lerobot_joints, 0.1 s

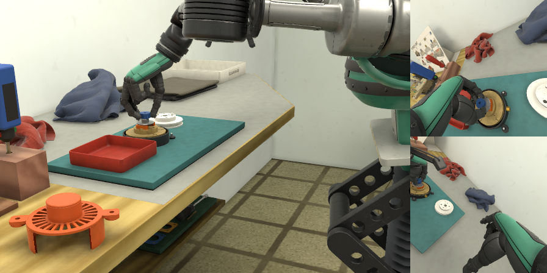R joints 50 77 -16 132 -106 91 -135, 428 -279 207, 0 0 -100, 100 0 0, 72, tips 15 -12 123, 16 105 124, 6 44 74, -10 40 67, -22 39 60. L joints 105 21 -99 94 59 -87 98, 560 21 84, -1 -1 -100, -93 -37 1, 18, tips 14 -30 124, 24 -62 126, 6 -62 125, -10 -41 57, -21 -41 52. Torso joints 230. Base. Camera 170 1009 339, 24 -93 -28, -97 -24 -2
{"right_j1.pos": 50.0, "right_j2.pos": 77.3, "right_j3.pos": -15.7, "right_j4.pos": 132.4, "right_j5.pos": -106.4, "right_j6.pos": 90.9, "right_j7.pos": -135.5, "right_grip.pos": 75, "right_thumb_x.pos": 15.1, "right_thumb_y.pos": -12.3, "right_thumb_z.pos": 123.0, "right_index_x.pos": 15.6, "right_index_y.pos": 105.5, "right_index_z.pos": 123.8, "right_middle_x.pos": 5.9, "right_middle_y.pos": 43.7, "right_middle_z.pos": 74.4, "right_ring_x.pos": -10.1, "right_ring_y.pos": 39.8, "right_ring_z.pos": 66.5, "right_little_x.pos": -21.7, "right_little_y.pos": 39.2, "right_little_z.pos": 60.1, "left_j1.pos": 104.6, "left_j2.pos": 21.2, "left_j3.pos": -98.6, "left_j4.pos": 94.3, "left_j5.pos": 59.3, "left_j6.pos": -87.0, "left_j7.pos": 97.6, "left_grip.pos": 19, "left_thumb_x.pos": 14.5, "left_thumb_y.pos": -29.5, "left_thumb_z.pos": 124.4, "left_index_x.pos": 23.5, "left_index_y.pos": -62.1, "left_index_z.pos": 125.6, "left_middle_x.pos": 6.2, "left_middle_y.pos": -62.5, "left_middle_z.pos": 125.4, "left_ring_x.pos": -10.0, "left_ring_y.pos": -40.6, "left_ring_z.pos": 56.9, "left_little_x.pos": -21.4, "left_little_y.pos": -40.8, "left_little_z.pos": 51.9, "t1.pos": 230.0, "forward.pos": 0.0, "left.pos": 0.0, "turn_left.pos": 0.0}

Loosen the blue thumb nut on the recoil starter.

{"right_j1.pos": 50.4, "right_j2.pos": 77.1, "right_j3.pos": -15.7, "right_j4.pos": 132.3, "right_j5.pos": -106.4, "right_j6.pos": 91.1, "right_j7.pos": -135.5, "right_grip.pos": 75, "right_thumb_x.pos": 14.9, "right_thumb_y.pos": -12.0, "right_thumb_z.pos": 123.1, "right_index_x.pos": 15.7, "right_index_y.pos": 105.6, "right_index_z.pos": 124.2, "right_middle_x.pos": 5.9, "right_middle_y.pos": 43.6, "right_middle_z.pos": 74.3, "right_ring_x.pos": -9.9, "right_ring_y.pos": 40.4, "right_ring_z.pos": 67.2, "right_little_x.pos": -21.0, "right_little_y.pos": 39.2, "right_little_z.pos": 60.8, "left_j1.pos": 103.2, "left_j2.pos": 10.2, "left_j3.pos": -97.4, "left_j4.pos": 80.2, "left_j5.pos": 64.6, "left_j6.pos": -103.5, "left_j7.pos": 118.9, "left_grip.pos": 3, "left_thumb_x.pos": 16.3, "left_thumb_y.pos": -42.2, "left_thumb_z.pos": 121.1, "left_index_x.pos": 22.9, "left_index_y.pos": -54.8, "left_index_z.pos": 123.8, "left_middle_x.pos": 6.2, "left_middle_y.pos": -56.5, "left_middle_z.pos": 123.4, "left_ring_x.pos": -9.9, "left_ring_y.pos": -42.5, "left_ring_z.pos": 56.1, "left_little_x.pos": -21.3, "left_little_y.pos": -41.6, "left_little_z.pos": 51.0, "t1.pos": 228.9, "forward.pos": 0.0, "left.pos": 0.2, "turn_left.pos": 0.0}
